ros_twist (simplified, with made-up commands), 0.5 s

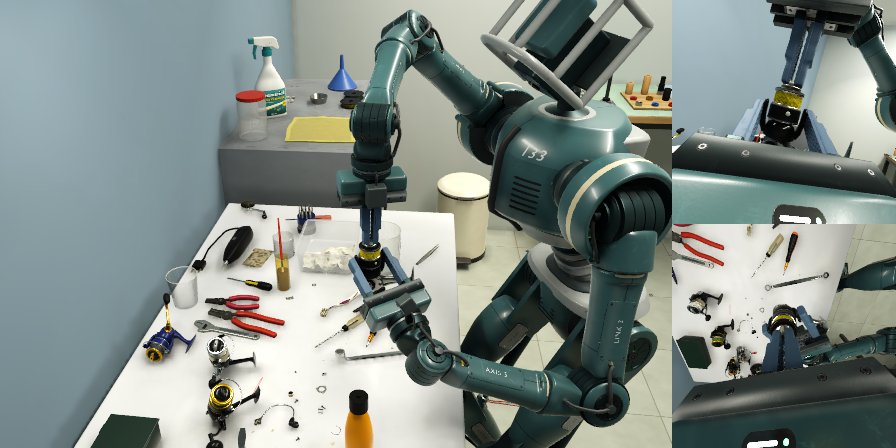R 426 71 1060, 2 0 -100, -100 6 -2, 4. L 426 71 1009, 22 -87 45, -97 -21 6, 56. Base. Camera 691 967 1609, -19 -85 -49, -97 23 -2

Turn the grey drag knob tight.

right_twist: {linear: {x: 0.001, y: -0.001, z: 0.003}, angular: {x: -0.01, y: -0.01, z: 0.02}}
right_gripper: {position: 0.039}
left_twist: {linear: {x: 0.000, y: 0.000, z: 0.000}, angular: {x: 0.00, y: 0.00, z: 0.00}}
left_gripper: {position: 0.046}
cmd_vel: {linear: {x: 0.000, y: 0.000}, angular: {z: 0.000}}
